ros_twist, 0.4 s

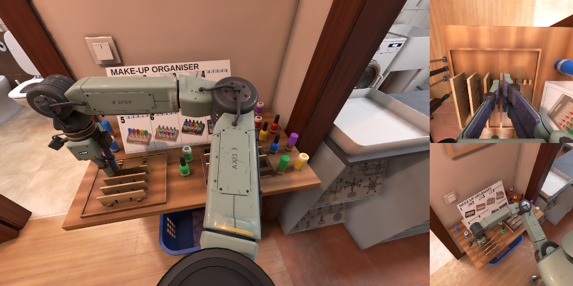R 551 326 57, 0 0 -100, 98 21 0, 5. Base. Camera 238 1 477, 72 1 -70, 1 -100 0

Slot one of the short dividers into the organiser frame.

twist: {linear: {x: 0.001, y: -0.006, z: 0.074}, angular: {x: 0.00, y: 0.00, z: -0.08}}
gripper: {position: 0.000}
cmd_vel: {linear: {x: 0.000, y: 0.000}, angular: {z: 0.000}}
